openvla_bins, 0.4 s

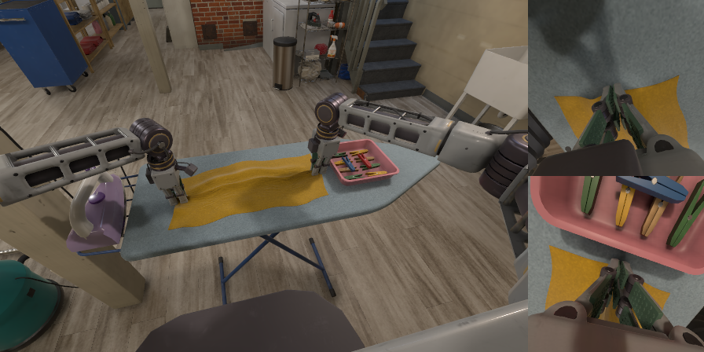R 190 -24 795, 0 71 71, 26 68 -68, 3. L -266 69 703, 0 70 72, -26 -69 67, 3. Camera 1446, 0 -70 -71

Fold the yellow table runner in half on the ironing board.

128 112 112 128 128 128 7 127 112 112 128 128 128 2
